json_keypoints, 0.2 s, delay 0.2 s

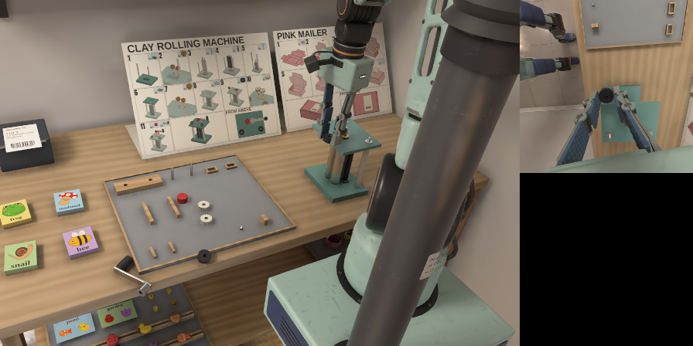R 411 -165 201, 0 1 -100, 98 19 1, 27. Base. Camera -280 430 698, 70 -43 -57, -47 -88 9
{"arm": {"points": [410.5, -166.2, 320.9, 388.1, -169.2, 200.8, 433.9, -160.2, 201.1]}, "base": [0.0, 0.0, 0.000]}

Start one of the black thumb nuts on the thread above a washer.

{"arm": {"points": [404.9, -254.8, 335.0, 397.7, -261.2, 215.0, 412.8, -247.6, 215.1]}, "base": [-0.2, -0.1, 0.000]}
